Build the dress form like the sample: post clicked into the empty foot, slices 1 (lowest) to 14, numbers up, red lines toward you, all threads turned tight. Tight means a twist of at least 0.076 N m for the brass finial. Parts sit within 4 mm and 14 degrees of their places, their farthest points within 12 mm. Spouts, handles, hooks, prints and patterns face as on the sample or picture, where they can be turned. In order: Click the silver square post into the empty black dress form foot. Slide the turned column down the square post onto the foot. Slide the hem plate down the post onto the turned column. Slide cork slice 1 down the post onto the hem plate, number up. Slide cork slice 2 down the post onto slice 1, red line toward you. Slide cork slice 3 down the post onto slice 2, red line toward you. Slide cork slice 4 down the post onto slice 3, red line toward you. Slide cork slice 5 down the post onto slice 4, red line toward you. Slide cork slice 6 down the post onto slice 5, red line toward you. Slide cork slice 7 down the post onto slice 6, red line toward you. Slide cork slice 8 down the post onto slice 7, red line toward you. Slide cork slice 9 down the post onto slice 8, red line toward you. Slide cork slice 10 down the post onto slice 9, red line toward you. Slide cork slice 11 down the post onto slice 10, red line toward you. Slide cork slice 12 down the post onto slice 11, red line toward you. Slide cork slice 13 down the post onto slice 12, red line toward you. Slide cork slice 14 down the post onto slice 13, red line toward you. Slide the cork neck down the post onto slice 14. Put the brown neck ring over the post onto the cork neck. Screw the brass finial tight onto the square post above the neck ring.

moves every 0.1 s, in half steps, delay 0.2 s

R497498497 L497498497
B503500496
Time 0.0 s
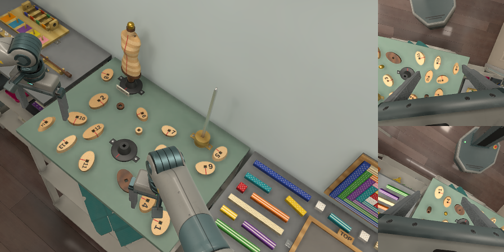C554 R511738346500600500404500527128e535659265 L416744428500600500404500527128e334695416

B512500485
B524501471
L501502504 B535501457
B543501447
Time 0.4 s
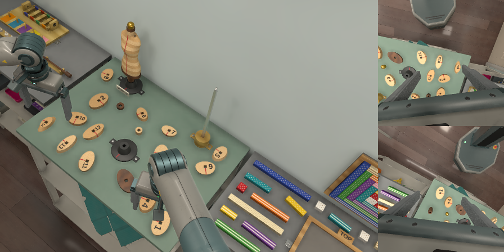C554 R513738344500600500404500529128e535659264 L421744429500600500404500530128e337695419

B549500440
B551500437
B550499438
B546500443
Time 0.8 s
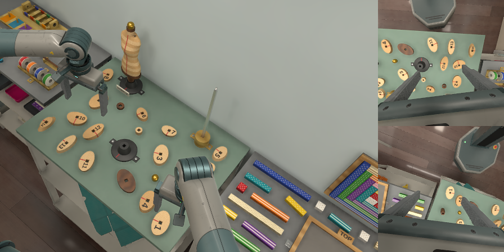C554 R528738340500600500410500545128e536659257 L451745439500600500411500545128e364695440

B540500450
B531500461
B520500475
R494496497 B508501490
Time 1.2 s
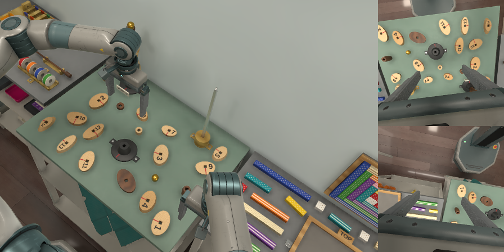C554 R542738333499600500419500559128e536659248 L482744443499600500419500559128e398695459

hold
hold
hold
hold
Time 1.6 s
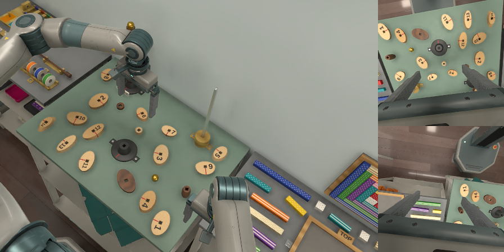C554 R544738331500600500421500561128e536659246 L487744443500600500421500561128e407694463

hold
hold
hold
hold
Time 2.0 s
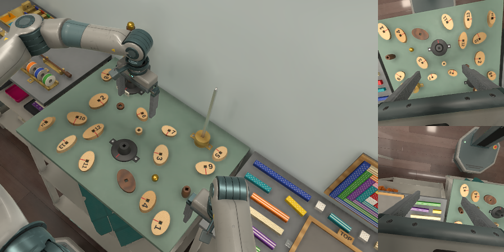C554 R544738331499600500421500561128e536659247 L488744443499600500421500561128e407695463

hold
hold
hold
hold
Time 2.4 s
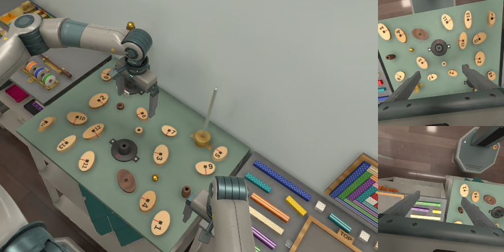C554 R544738331500600500421500561128e536659247 L488744443500600500421500561128e407695463

R499496499
R500496497503502500500
R504498496504504501500
R506498494504506501500
R508498494506508503500e500514489
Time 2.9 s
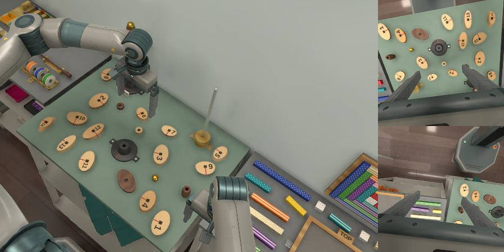C554 R544738331500600501421499561128e536659247 L488744443500600500421500561128e407695463

R511498494506510503500e499514484
R513498493508512503500e497520480
R516500493510512504500e500528477
R517502492510514504500e501534476
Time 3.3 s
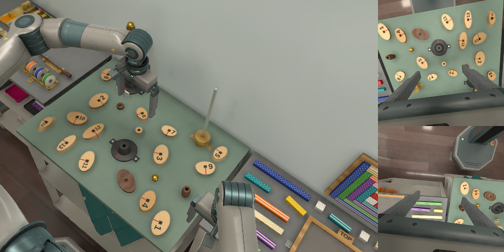C554 R546738330498600504424496565128e536662244 L488744443500600500421500561128e407695463

R518504493511514506500e501538473
R520504494513516507500e501544473
R520506497514516506500e501548473
R518508499516516507500e503554475
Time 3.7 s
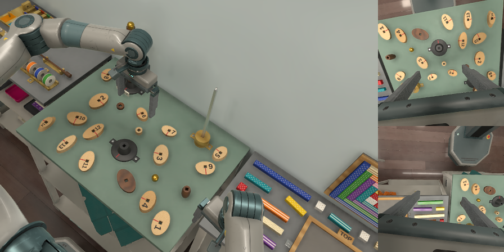C554 R549739329496599510429490570128e536667239 L488744443500600500421500561128e407695463

R520510503516516510500e507560479
R520512506517516511500
R520516509517514511500
R517518514517514511500e511572489
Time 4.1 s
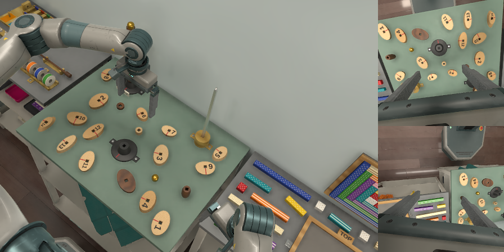C554 R553740329492598519436481574128e536676234 L488744443500600500421500561128e407695463

R516518521516514513500e516576496
R514518528517512514500e518584501
R513520535517510514500e521586510
R511520542517508514500e524588518
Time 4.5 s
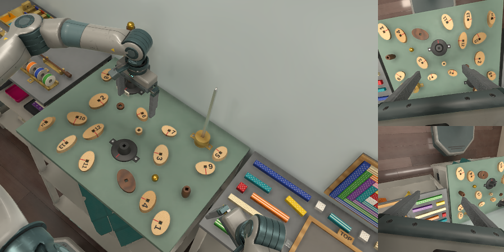C554 R556743332487595529444469577128e537686232 L488744443500600500421500561128e407695463

R507520550517508514500
R504518558516506516500e530588538 Le503502497
R501516566516504516500e532586547
R500512576514502514500e535580555
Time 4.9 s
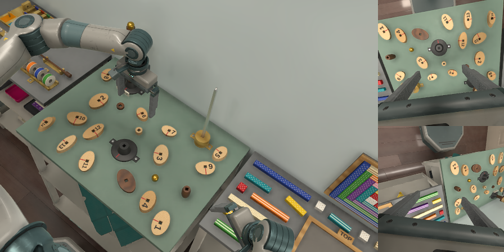C554 R559747338481591538450458576128e540698234 L488744443500600500421500561128e407695463

R496508583514498514500e537570568
R491504590513496513500e538562578
R488496599511496511500e538552584
R484492603510494510500e538542592
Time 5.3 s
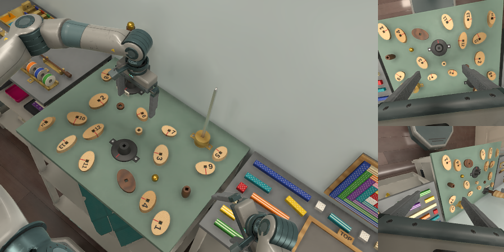C554 R559749352473585546455447572128e547713244 L488744443500600500421500561128e407695463

R480486605510494507500e537530596
R476480606507492504500e535520600
R474476607506490503500e534508605
R471470607504490501500e531500608
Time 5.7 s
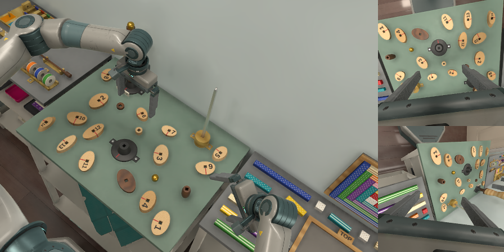C554 R557748366468581549456442568128e551717254 L488744443500600500421500561128e407695463

R469466607503488500500e528490610
R467462603501488496500e525474610
R466460599499488493500e521466609
R466458593499488490500e517454605
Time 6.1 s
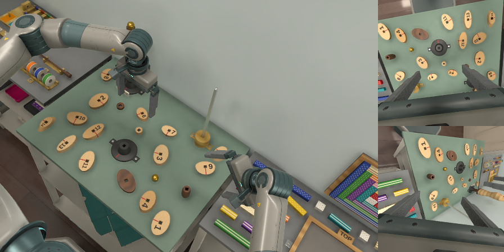C554 R553744385464580548452440564128e557717275 L488744443500600500421500561128e407695463

R466460585496488487500e512450606
R467464578493486484500e508442599
R470466569490486482500e501440595
R476468561489488480500e498434592
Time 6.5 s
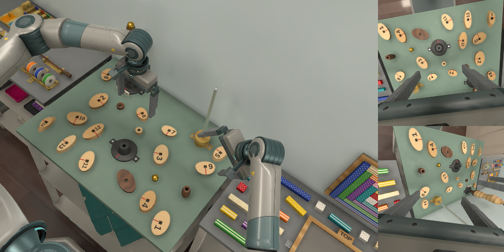C554 R549738398465583544445444562128e559712287 L488744443500600500421500561128e407695463

R480470551489488477500e494428582
R484474544487488476500e490426575
R491474537486490475500e487426572
R496472530485490473500e484428566
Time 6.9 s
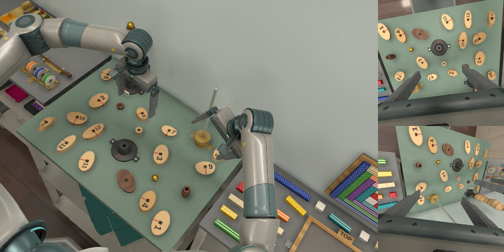C554 R545734407471589536435454561128e559702300 L488744443500600500421500561128e407695463

R501472524485492473500e481426561
R504472518485492473500e479428555
R507470516486494475500e477430548
R510470510486496475500e476434544
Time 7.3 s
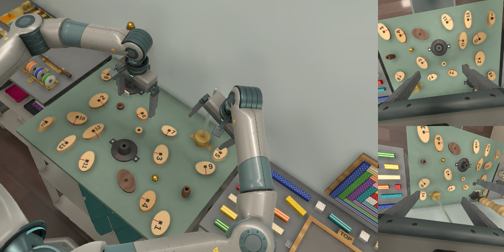C554 R545730412482594527427468560128e557690310 L488744443500600500421500561128e407695463

R511470509487496476500e476438538
R511470506489498477500e477444534
R513468504490498479500e477450531
R513470501492500480500e479456527
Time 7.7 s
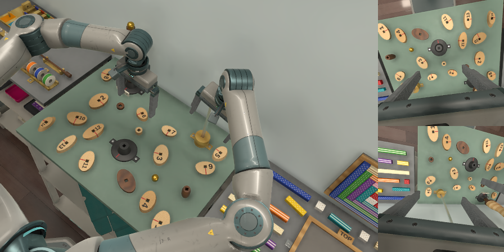C554 R547726414495598519421485560128e553677318 L488744443500600500421500561128e407695463

R511472500492500483500e480460523
R511476500494500486500e483466520
R508478500494500489500e486474517
R506482500496500490500e487480516
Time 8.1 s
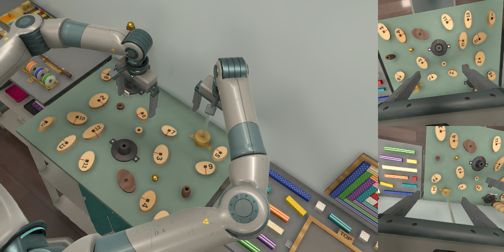C554 R549722414504599515420494560128e551671320 L488744443500600500421500561128e407695463

R501486499e490486513
hold
R499494499500500497500
hold
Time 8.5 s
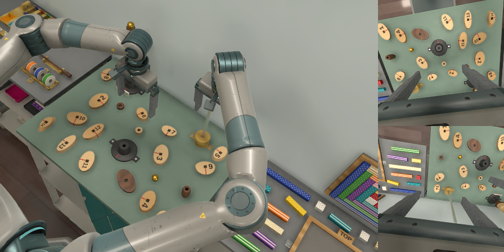C554 R551720414508599513420499560128e549667322 L488744443500600500421500561128e407695463

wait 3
R496496499
R494496497
hold
hold
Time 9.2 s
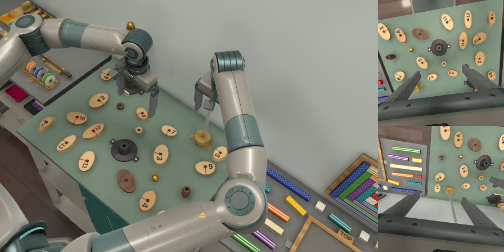C554 R551719414509599513420500560128e549666322 L488744443500600500421500561128e407695463

hold
R497494511500500500460
R499490530500500500460
R501484561501500499460
R501478589503500497460
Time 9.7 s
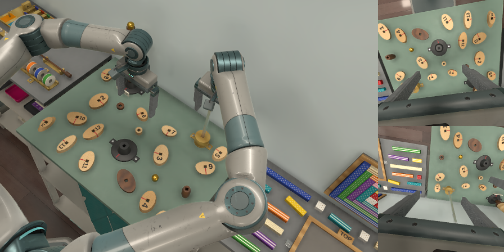C554 R551719414509599513420500560126e549666322 L488744443500600500421500561128e407695463

R503472613504500496460
R503468624506500494474
R504470617506500494500
R504474603506500494500
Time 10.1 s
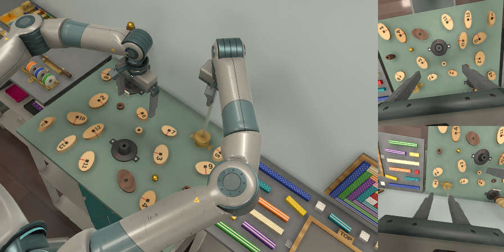C554 R552716426509599513420500560046e544665333 L488744443500600500421500561128e407695463

R503480576
R501484552
hold
R500494511
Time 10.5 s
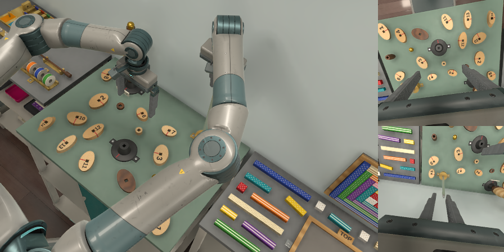C554 R553713443511598515420500560030e535665350 L487744443500600500421500561128e407695463

hold
hold
hold
R497508500
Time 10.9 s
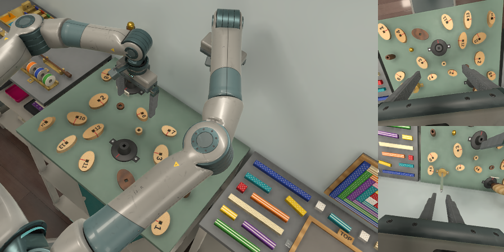C554 R553711447512598516420500560030e533665354 L488744443500600500421500561128e407695463

R496518499
R497540497
R497558497
R500572497e517532497
R499574499
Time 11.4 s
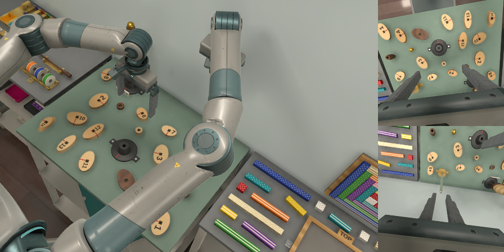C554 R553714447512598516420500560030e533666353 L487744443500600500421500561128e407695463

R497562497
R496546499
R497526497
hold
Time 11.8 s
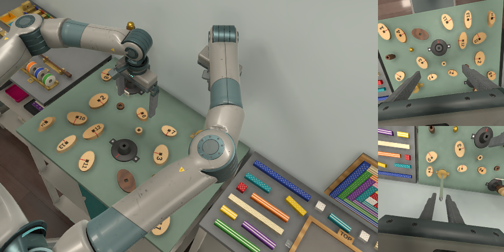C554 R553726447512598516420500560030e537671351 L488744443500600500421500561128e407695463

R497504497
hold
R497498500501500499470
hold
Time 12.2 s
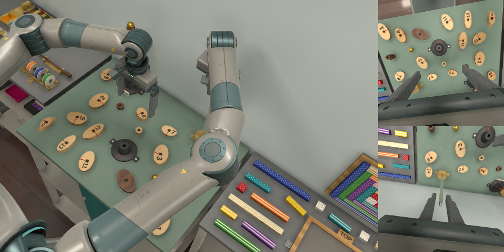C554 R553729447512598516420500560030e538672351 L487744443500600500421500561128e407695463

hold
R497498497500500500500
R499494499 L496498499500500500490
R497484497 L489504497501502499500e490496504
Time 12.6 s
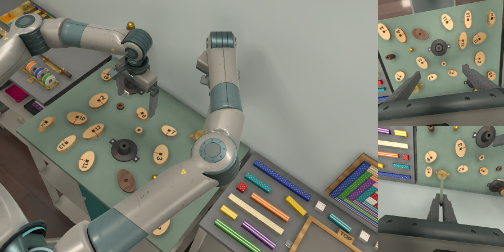C554 R553729447513598516420500560009e538672351 L487744443500600500421500561128e407695463

R497466497 L473510496503502497500e475488511
R494432497500502500500 L449522491506506494500e449488523
R489406497500506500500 L425536490509508492500e424504534
R463404491501520499500 L402548487513512490500e407518539
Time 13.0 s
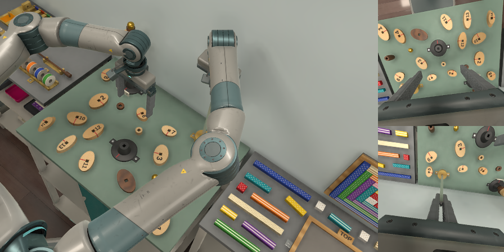C554 R553727447512598516420500560009e537672351 L486745443500600501421500562118e405694463

R436426484501534499500 L388556487514514489500
R419454479501544499500 L383560484516516487500
R411478476500550500500 L381560483514516486500
R411492476499552501500 L384558483514516486500
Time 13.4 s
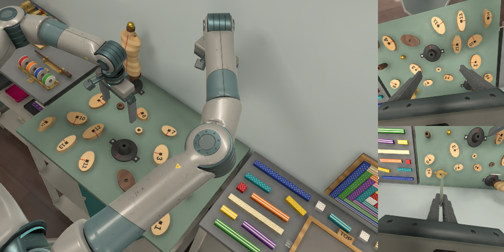C554 R548714446515598515428500569009e534664351 L471753441506599508425500566118e392695469

R411500476499554501500 L387556483513516487500
R412502477499554501500 L400550484511512489500
R415504477500552500500 L415542486509510492500
R418502477500552500500 L438530489506508494500
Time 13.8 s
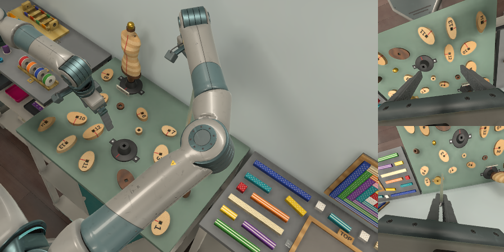C554 R534712442518598510450500586009e531659351 L453762439516598515431500573118e374701474

R419504476500552500500 L458520491
R419504476500554500500 L476512493501502499500
R421504477500554500500e466478523
R421504477500554500500e465478524
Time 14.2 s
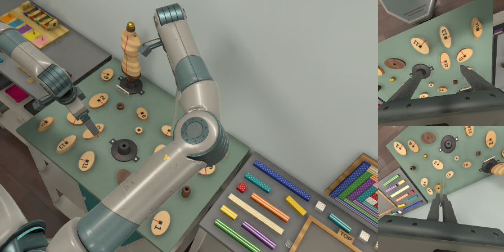C554 R521713440521598505476500597009e528656353 L444767438520597517434500575118e362706475

R419502476500554500500e462478524
R419504476500554500500e463482525
R417504476500552500500e463484525
R417504476501552501500e463484525
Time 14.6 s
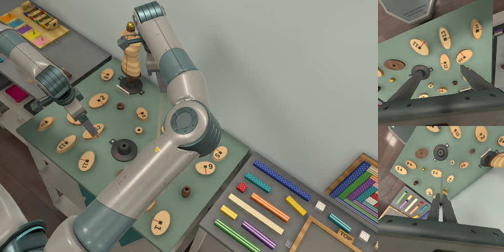C554 R508714436521598499505500600009e522652356 L443768438520596517434500575118e361706475

R414506476501552501500e462486524
R412508474501552501500e460486525
R411512476500552500500e459486527
R417514476500548500500e463490525
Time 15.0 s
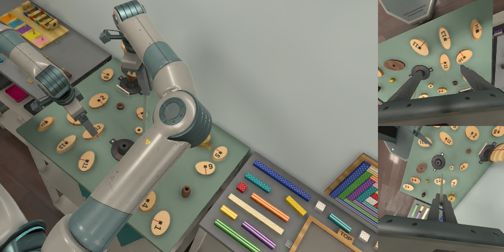C554 R493716433519598492536500593009e515648360 L443768438520596517434500575118e361706475

R427518477499540501500e469494523
R443518483499528501500
R460516486500518500500
R477510491
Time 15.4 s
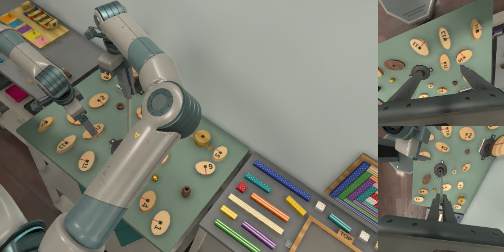C554 R482718430517598488555500583009e511646362 L443768438520596517434500575118e361706475

R487502493501504501500
hold
R499498496
R500498497500500500500
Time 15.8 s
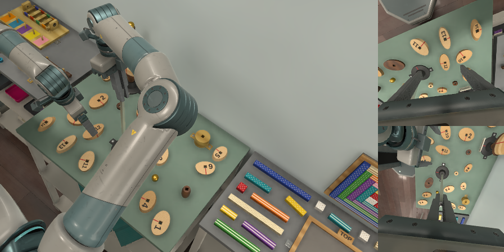C554 R478720429517598487560500580009e509645364 L443768438520596517434500575118e361706475

hold
hold
hold
R503498494
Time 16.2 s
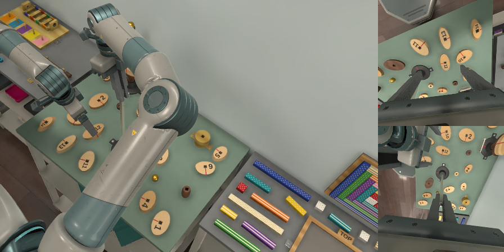C554 R478720429516598487560500580009e509646364 L443768438520596517434500575118e361706475

L500496494
hold
hold
R501496496
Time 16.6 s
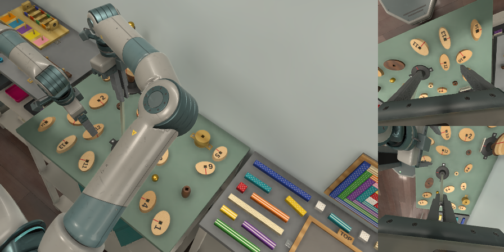C554 R479720429516598487560500580009e509646364 L443768438520596517434500575118e361706475

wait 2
R501500496
R501504496
R501508496
R501512496
R500512497
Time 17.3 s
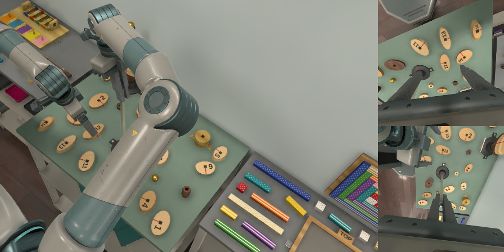C554 R479720429517598487560500580009e509646363 L443768437520596517434500575118e361706475

R500512497
R500508497
hold
R500502497500500500500
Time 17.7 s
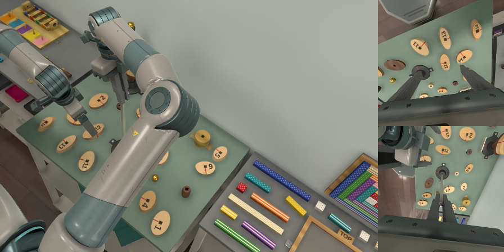C554 R479722429516598487560500580009e510647364 L443768437520596517434500575118e361706475

hold
hold
hold
R501508496
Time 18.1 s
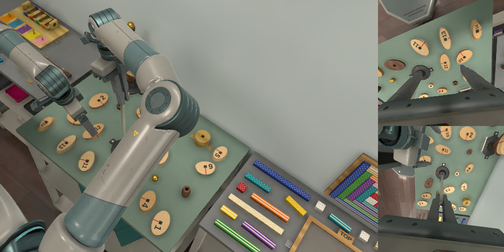C554 R479723429517598487560500580009e510647364 L443768437520596517434500575118e361706475

R501520496
R501530496
R500532497
R500528497
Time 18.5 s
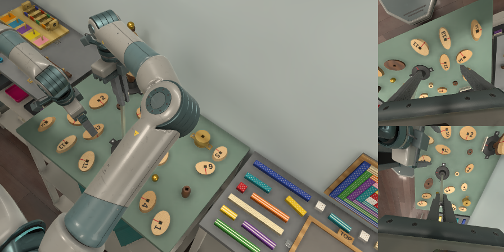C554 R479725429517598487560500580009e510648364 L443768437520596517434500575118e361706475

R499524496
R499520496
R500524497
hold
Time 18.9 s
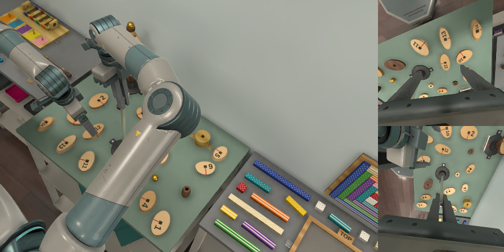C554 R479729429517598487560500580009e511650366 L443767437520596517434500575118e361706475

R503524497
hold
hold
hold
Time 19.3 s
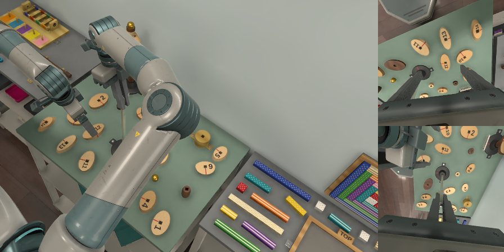C554 R479729429517598487560500580009e511650366 L443768437520596517434500575118e361706475

hold
R499514499
R499506499
R499500499
R499494499
R499492499
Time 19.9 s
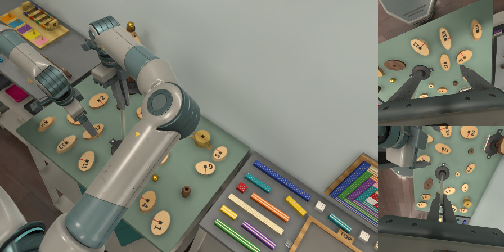C554 R479729429517598487560500580009e511650366 L443768437520596517434500575118e361706475

hold
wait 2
R499498496500500500500
hold
hold
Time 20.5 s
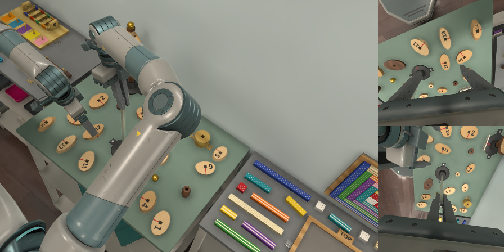C554 R479729429517598487560500580009e511650365 L443768437520596517434500575118e361706475

hold
R500498497500500500516
hold
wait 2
R504496496
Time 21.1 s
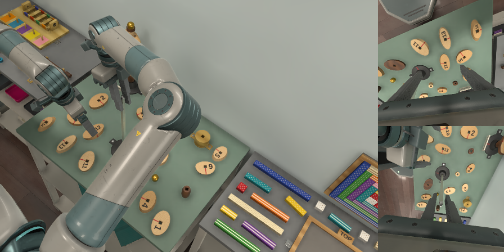C554 R479729429517598487560500580025e511650365 L443768437520596517434500575118e361706475

R510486490
R526478480501500501500
R550476462
R572488445504502507500
R586514434510504513500
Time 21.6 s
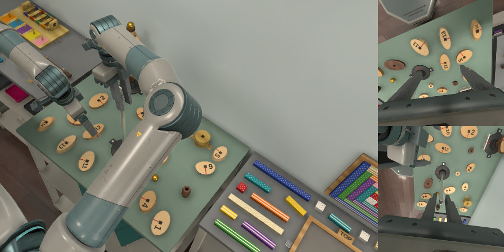C554 R481727427517598487560500580025e514649362 L443768437520596517434500575118e361706475

R592544431516506521526e616540393
R588570435520508526500
R582586438524510530500
R577594441525512531500
